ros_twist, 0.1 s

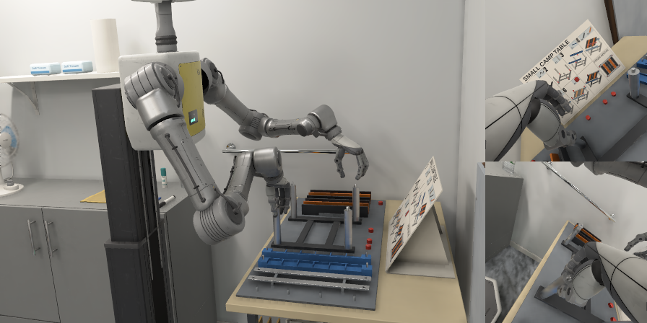R 347 116 137, 0 -1 -100, 18 98 -1, 16, tips 16 34 134, 21 68 135, 6 64 135, -11 62 131. L 592 297 213, -1 0 -100, -96 27 1, 39, tips 14 -23 134, 25 -78 136, 7 -79 136, -11 -79 132. Base. Camera 578 -1435 687, -21 95 -23, 98 20 -6

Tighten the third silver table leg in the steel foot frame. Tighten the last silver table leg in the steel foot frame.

right_twist: {linear: {x: 0.000, y: 0.000, z: 0.000}, angular: {x: 0.04, y: -0.01, z: -1.51}}
right_gripper: {position: 0.000}
right_thumb: {thumb_x: 0.000, thumb_y: 0.000, thumb_z: 0.000}
right_index: {index_x: 0.000, index_y: 0.000, index_z: 0.000}
right_middle: {middle_x: 0.000, middle_y: 0.000, middle_z: 0.000}
right_ring: {ring_x: 0.000, ring_y: 0.000, ring_z: 0.000}
left_twist: {linear: {x: 0.000, y: 0.000, z: 0.000}, angular: {x: 0.00, y: 0.00, z: 0.00}}
left_gripper: {position: 0.040}
left_thumb: {thumb_x: 0.000, thumb_y: 0.000, thumb_z: 0.000}
left_index: {index_x: 0.000, index_y: 0.000, index_z: 0.000}
left_middle: {middle_x: 0.000, middle_y: 0.000, middle_z: 0.000}
left_ring: {ring_x: 0.000, ring_y: 0.000, ring_z: 0.000}
cmd_vel: {linear: {x: 0.000, y: 0.000}, angular: {z: 0.00}}
